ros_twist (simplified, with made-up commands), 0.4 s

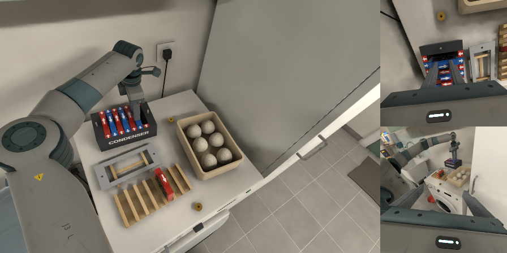R 362 -314 341, 23 87 -43, 85 -40 -34, 128. L 743 376 101, 0 1 -100, -92 -39 -1, 35. Base. Camera 241 261 701, 59 -14 -79, -4 -99 14

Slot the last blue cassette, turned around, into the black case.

right_twist: {linear: {x: 0.000, y: 0.000, z: 0.000}, angular: {x: 0.00, y: 0.00, z: 0.00}}
right_gripper: {position: 0.128}
left_twist: {linear: {x: 0.001, y: 0.000, z: -0.013}, angular: {x: 0.00, y: 0.00, z: 0.00}}
left_gripper: {position: 0.056}
cmd_vel: {linear: {x: 0.000, y: 0.000}, angular: {z: 0.000}}
